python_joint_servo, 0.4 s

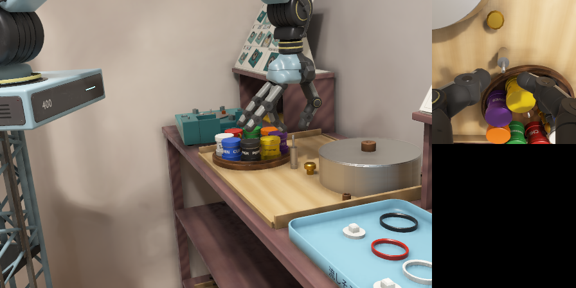R joints 3 45 34 106 -37 41 -154, 658 249 129, -1 0 -100, -90 -44 0, 32, tips 0 -29 176, 30 125 157, 0 26 178, -30 125 157. Torso joints 561. Camera 700 -925 402, -20 95 -26, 98 18 -7
arm.servo_j([0.056, 0.783, 0.601, 1.845, -0.639, 0.722, -2.688])
arm.gripper.move(0.032)
arm.move_thumb(0.000, -0.029, 0.176)
arm.move_index(0.030, 0.125, 0.157)
arm.move_middle(0.000, 0.026, 0.178)
arm.move_ring(-0.030, 0.125, 0.157)
torso.move(0.561)

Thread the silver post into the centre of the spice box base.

arm.servo_j([0.044, 0.796, 0.587, 1.846, -0.653, 0.705, -2.674])
arm.gripper.move(0.031)
arm.move_index(0.030, 0.124, 0.157)
arm.move_ring(-0.030, 0.124, 0.157)
